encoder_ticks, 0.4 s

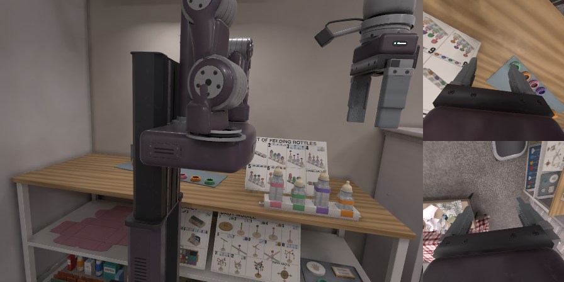R joints 12 -10 22 114 0 54 -12, 330 -247 440, 0 0 -100, 0 100 0, 94. L joints 87 16 45 108 5 11 17, 81 472 202, 1 -1 -100, -95 -32 -1, 70. Torso joints 865. Base. Camera 132 -676 455, -16 97 -17, 98 17 5
2189,1931,2295,3349,2049,2667,1907,94,3033,2235,2564,3274,2101,2171,2246,70,865,0,0,2048

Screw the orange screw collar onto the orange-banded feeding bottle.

2188,1930,2295,3350,2048,2666,1908,94,3229,2342,2546,3171,2054,2183,2148,70,865,0,0,2048
